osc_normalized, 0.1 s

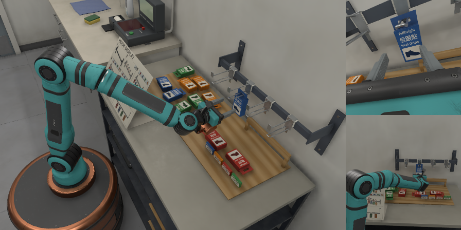R 630 -551 199, 98 -17 -3, -18 -98 -8, 69. Base. Camera -208 -1056 1031, 51 51 -69, 72 -69 3

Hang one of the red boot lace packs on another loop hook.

[-0.014, 0.066, -0.106, 0.123, 0.164, -0.002, -0.25, 0.000, 0.000, 0.000]
